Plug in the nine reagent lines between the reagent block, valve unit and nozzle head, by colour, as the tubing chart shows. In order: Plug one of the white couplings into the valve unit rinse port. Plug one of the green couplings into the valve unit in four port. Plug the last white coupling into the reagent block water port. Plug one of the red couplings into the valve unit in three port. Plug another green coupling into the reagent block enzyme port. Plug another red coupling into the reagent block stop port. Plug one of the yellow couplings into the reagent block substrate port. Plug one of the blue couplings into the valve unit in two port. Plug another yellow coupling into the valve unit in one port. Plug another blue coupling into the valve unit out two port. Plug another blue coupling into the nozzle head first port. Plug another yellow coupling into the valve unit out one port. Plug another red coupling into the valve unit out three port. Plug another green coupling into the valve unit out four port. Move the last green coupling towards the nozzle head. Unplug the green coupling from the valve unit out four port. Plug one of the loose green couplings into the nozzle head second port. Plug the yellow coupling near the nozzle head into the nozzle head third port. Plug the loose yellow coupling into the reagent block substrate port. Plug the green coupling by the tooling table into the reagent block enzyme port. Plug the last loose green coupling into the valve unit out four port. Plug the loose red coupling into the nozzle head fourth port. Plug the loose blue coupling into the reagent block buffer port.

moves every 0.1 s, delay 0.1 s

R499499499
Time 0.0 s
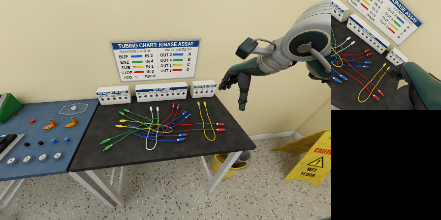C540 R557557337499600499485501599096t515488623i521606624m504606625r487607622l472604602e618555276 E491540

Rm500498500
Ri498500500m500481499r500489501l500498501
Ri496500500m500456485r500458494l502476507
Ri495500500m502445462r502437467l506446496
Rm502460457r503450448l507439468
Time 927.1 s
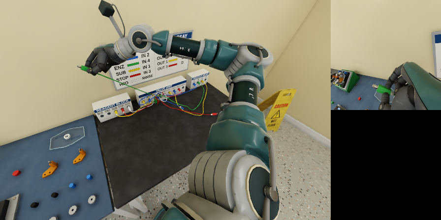C546 R436552345436552443437507577000t517536605i519557607m506545562r490543556l478542551e562542338 E451546

hold
hold
hold
R498496496
hold
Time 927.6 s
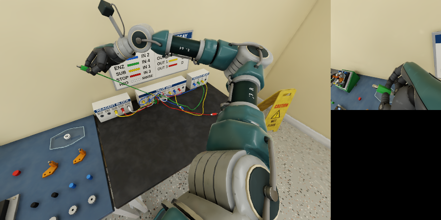C546 R435552345436552443437507577000t517536605i519557607m506545562r490543556l478542551e562542338 E451546

hold
R498497496
hold
hold
hold
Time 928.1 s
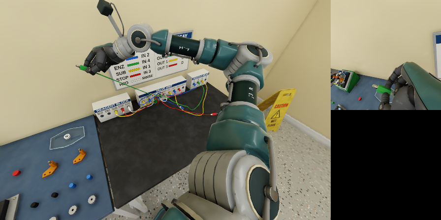C546 R435552344436552443437507577000t517536605i519557607m506545562r490543556l478542551e561542339 E451546

R499497497
hold
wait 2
R499497496
R498496496
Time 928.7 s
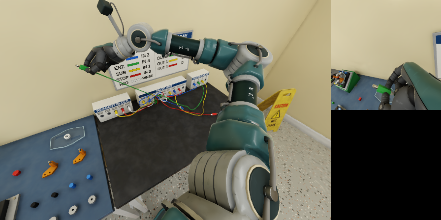C546 R435552344436552443437507577000t517536605i519557607m506545562r490543556l478542551e561542339 E451546

R498496495
R498496495
hold
hold
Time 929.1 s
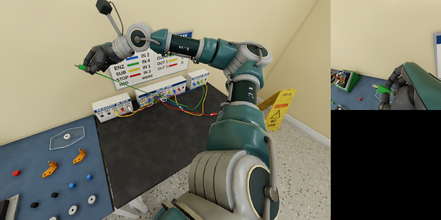C546 R435551344436552443437507577000t517536605i519557607m506545562r490543556l478542551e561542339 E451546

hold
hold
hold
R498497497
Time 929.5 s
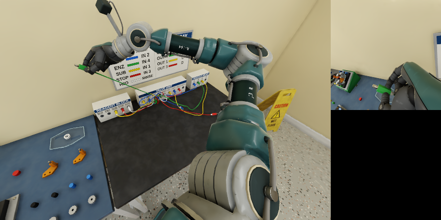C546 R435551344436552443437507577000t517536605i519557607m506545562r490543556l478542551e561542339 E451546

hold
R498497496
hold
hold
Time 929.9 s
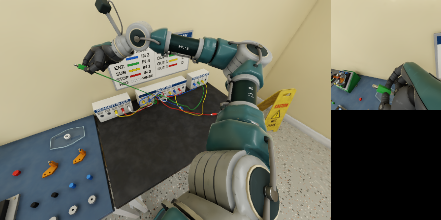C546 R435551344436552443437507577000t517536605i519557607m506545562r490543556l478542551e561541339 E451546

hold
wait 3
R498497496
R498496496
R498496496
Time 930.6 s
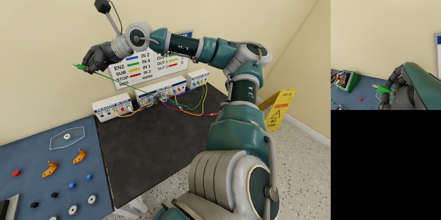C546 R434551344436552443437507577000t517536605i519557607m506545562r490543556l478542551e561541339 E451546

R498496496
hold
hold
hold
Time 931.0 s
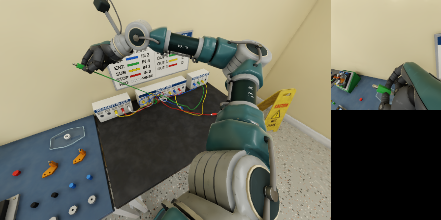C546 R434550344436552443437507578000t517536605i519557607m506545562r490543556l478542551e560541339 E451546

hold
hold
R498498496
R498497496
R498497496
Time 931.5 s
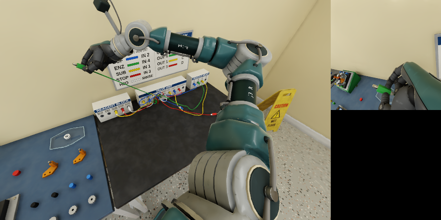C546 R434550343436552443437507578000t517536605i519557607m506545562r490543556l478542551e560541339 E451546

R498497496
hold
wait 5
R498497496
hold
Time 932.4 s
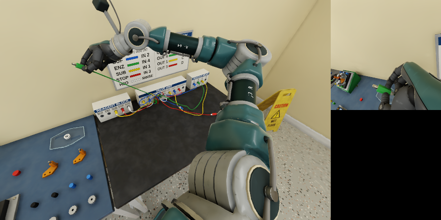C546 R434550343436552443437507578000t517536605i519557607m506545562r490543556l478542551e560541339 E451546

R498497496
hold
R499497496t505519489
hold
